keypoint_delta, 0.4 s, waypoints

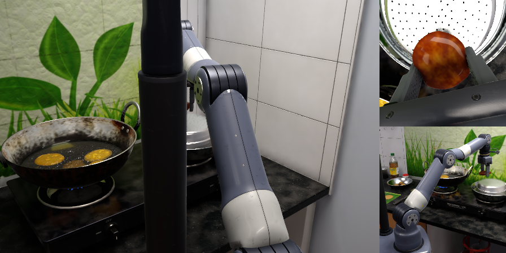R -28 363 1074, 1 100 10, 99 1 -12, 60. Camera 639, 0 37 93, 100 -1 0

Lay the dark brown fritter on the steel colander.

R516520533505501502496501503
